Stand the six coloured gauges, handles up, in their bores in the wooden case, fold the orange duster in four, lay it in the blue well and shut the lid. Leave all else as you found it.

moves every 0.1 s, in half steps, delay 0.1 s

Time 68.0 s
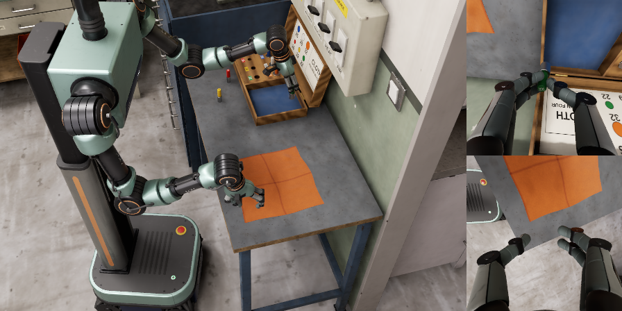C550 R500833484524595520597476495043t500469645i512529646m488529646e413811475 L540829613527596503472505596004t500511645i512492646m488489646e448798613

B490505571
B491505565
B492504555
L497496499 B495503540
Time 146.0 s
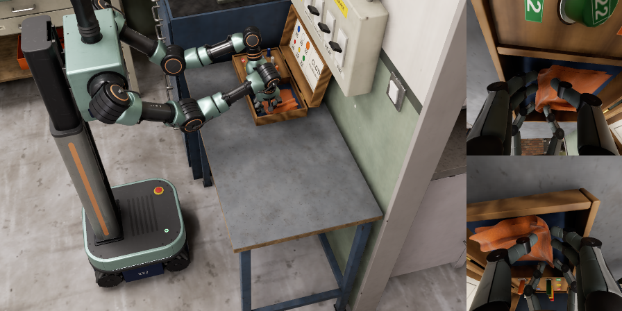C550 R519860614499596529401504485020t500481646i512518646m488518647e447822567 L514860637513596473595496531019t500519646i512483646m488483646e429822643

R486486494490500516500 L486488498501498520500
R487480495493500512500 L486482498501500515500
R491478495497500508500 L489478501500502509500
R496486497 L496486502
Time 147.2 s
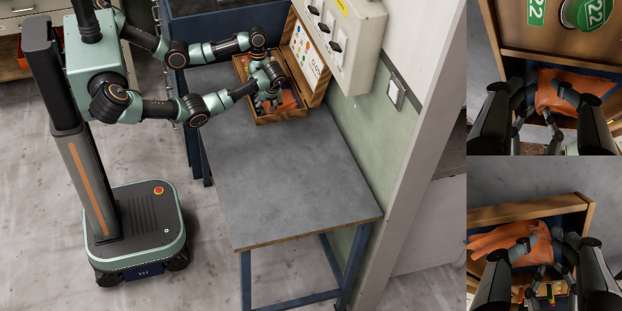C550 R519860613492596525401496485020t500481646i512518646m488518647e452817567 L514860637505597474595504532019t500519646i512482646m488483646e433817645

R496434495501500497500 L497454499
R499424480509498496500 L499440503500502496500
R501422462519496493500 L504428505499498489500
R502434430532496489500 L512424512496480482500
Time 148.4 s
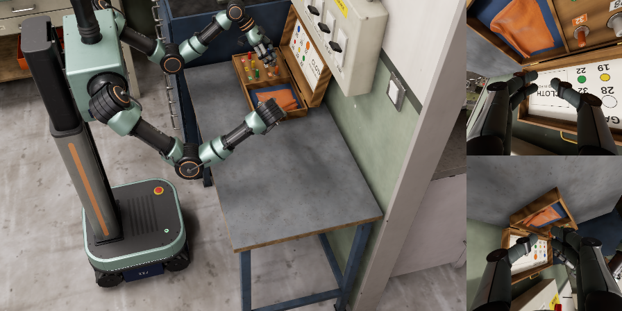C550 R521829579507567574408477530020t500481646i512518646m488518647e450830522 L527825649563573473524515596019t500519646i512482646m488483646e426825650

R499498503510570580500 L535448536413434480500
R500500500509570578500 L539452534408442480500
R498498501507570579500 L542456531402448481500
R497498499507570579500 L545464525401458484500
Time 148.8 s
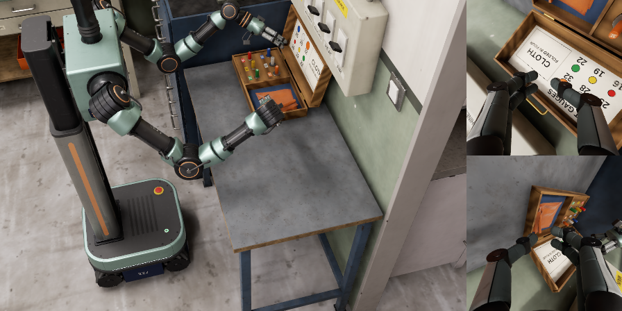C550 R521829579507566575459434563020t500481646i512518646m488518647e450830521 L536814657585544471489569571019t500519646i512482646m488483646e421830657

R498498501509570578500 L551470522402466486500
R498498501509572578500 L557478517412474483500
R498498501509570578500 L558482514430484481500
R497498499509570578500 L554492514458492483500
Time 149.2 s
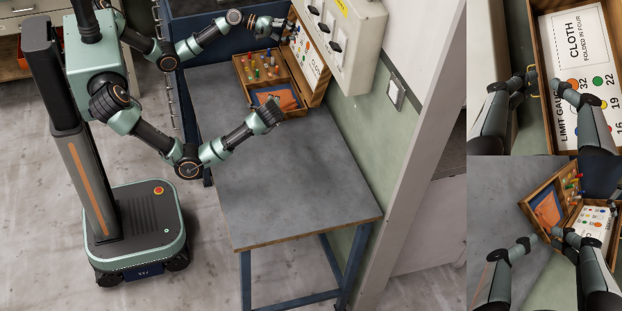C550 R521829579507566574531428562020t500481646i512518646m488518647e450830521 L547808661595514472489599511019t500519646i512482646m488483646e420831660

R497498499508570581500 L550498516483496488500
R497498499507562570500 L543504510499498494500
R498498501507548555500 L535502507
R497498499503530534500 L520502504
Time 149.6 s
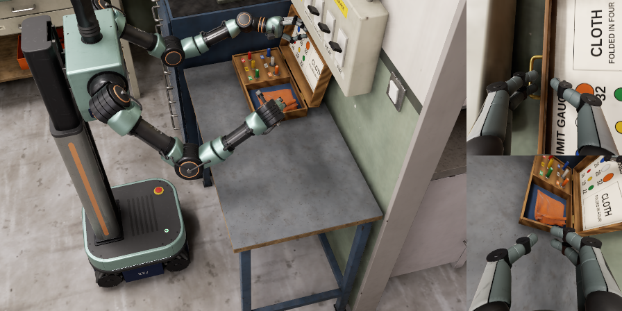C550 R521829579507566574585457531020t500481646i512518646m488518647e450830521 L558808664596503473497600499019t500519646i512482646m488483646e425825661

L505498502
R496496502 L498498501
hold
hold
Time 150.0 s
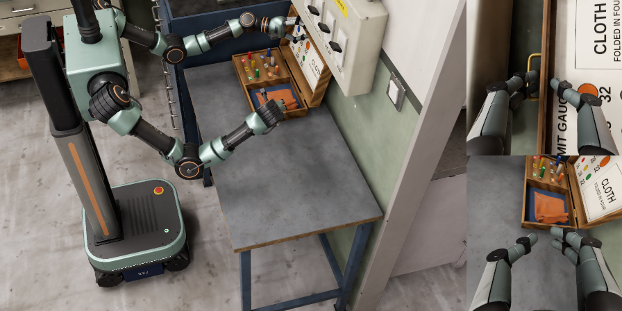C550 R521829579506567574591466523020t500481646i512518646m488518647e450830521 L559808664596503473497600499019t500519646i512482646m488483646e427823662

hold
L500498500t500495500i500505500m500504500
hold
Lt500495500i500505500m500504500
L498498501t500495500i500505500m500505500
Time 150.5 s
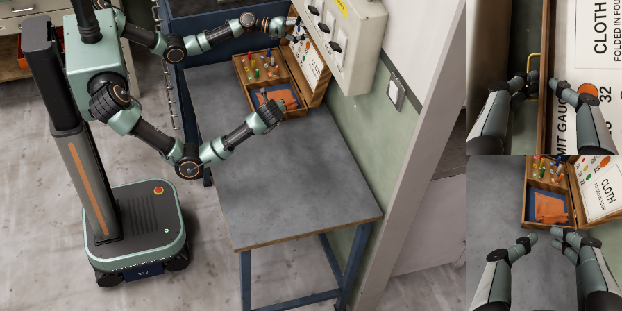C550 R521829579506567574591466523020t500481646i512518646m488518647e450830521 L560808664596503473497600499013t500515646i512485647m488485646e427822662

L500498500t500495500i500501500
Lt500495500i500499500m500505500
Lt500500499m500505500
Lt500493497i500508498m500505498
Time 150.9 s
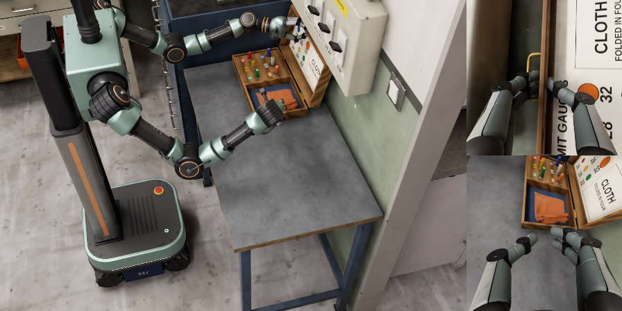C550 R521829579506567574591466523020t500481646i512518646m488518647e450830521 L560809664596503473497600499006t500510646i512486647m488489647e428822662

Lt500485493i500514495m500511495
Lt500479489i500518493m500516492
L496496500
L491496500m500516492
L480494496499500498500
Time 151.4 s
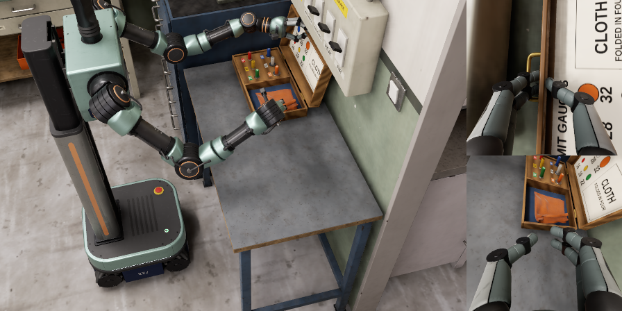C550 R521829579506567574591466523020t500481646i512518646m488518647e450830521 L560808664596503473497600499002t500509645i512488647m488490646e428822662

L468490493500500496500
L453488490502500495500
L440490487502500495500
L433492486501500493500
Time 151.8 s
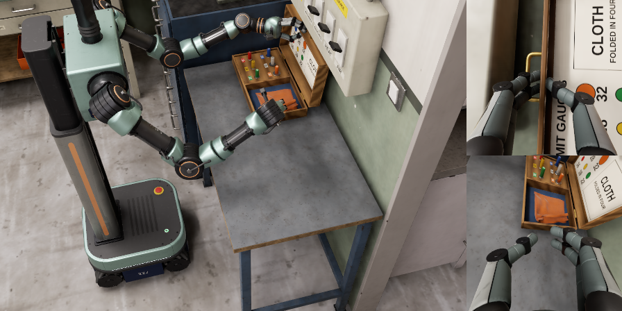C550 R521829579506567574591466523020t500481646i512518646m488518647e450830521 L554807663596501473499600500002t500509645i512489647m488490646e423827661

L429496486501500493500
L431502487501500493500
L438504488501500493500
R498498501 L450506489i500513494m500517492
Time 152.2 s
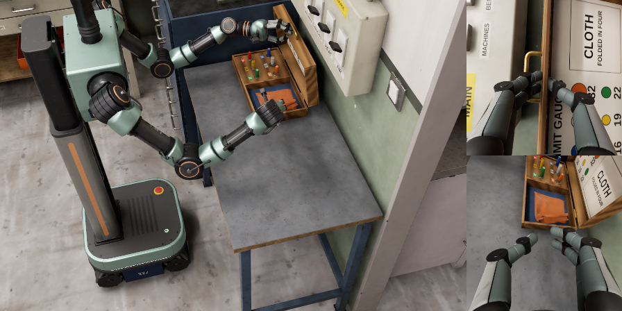C550 R521829579506567574591466523020t500481646i512518646m488518647e450830521 L540807659596496474504600501003t500510646i512491646m488490646e413837658

L463506492
L478504495500502500500
hold
hold
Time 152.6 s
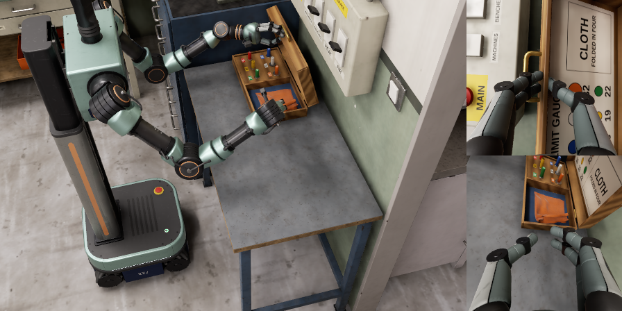C550 R521829579506567574591466523020t500481646i512518646m488518647e450830521 L534808658596493474507600502003t500510646i512491646m488489647e406842655

hold
Lt500489495i500506498m500509497
L496498500t500501500i500501500m500500499
Lt500502500i500499500m500499500
Lt500503500i500498500m500497500
Lt500503499i500497499m500497499
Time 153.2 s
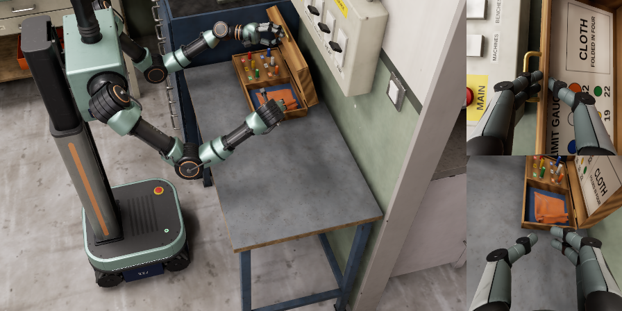C550 R521829579506567574591466523020t500481646i512518646m488518647e450830521 L534808658596494474507600502007t500512646i512490647m488487647e406842656

L498498501t500506500i500494500m500494500
Lt500505500m500494500
Lt500503500m500494500
Lm500495500
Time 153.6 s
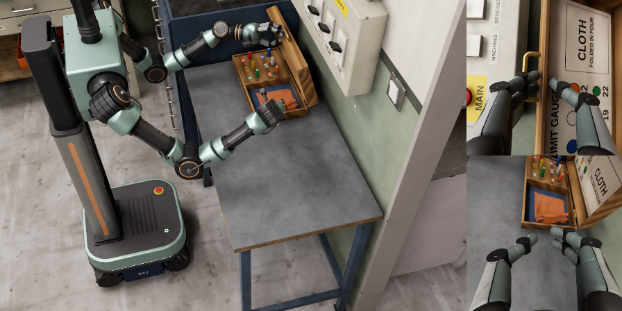C550 R521829579506567574591466523020t500481646i512518646m488518647e450830521 L534808658596495473506600502016t500517646i512485647m488484646e406842656

Lm500495501
hold
L496496500
L483500497498500505500
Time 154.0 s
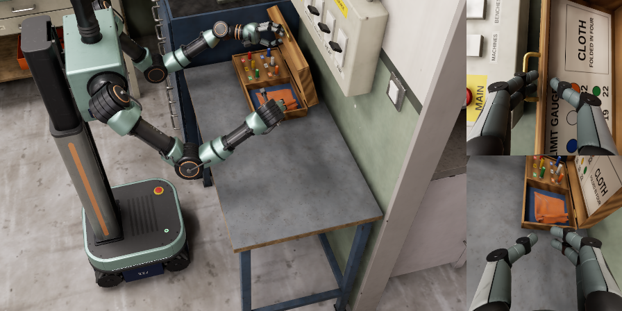C550 R521829579506567574591466523020t500481646i512518646m488518647e450830521 L534808658596495473506600502019t500518646i512483647m488481646e406842656

L463508492496500515500
L453508490494500525500m500502500
L460494491493500530500m500504500
L478476495492500537500
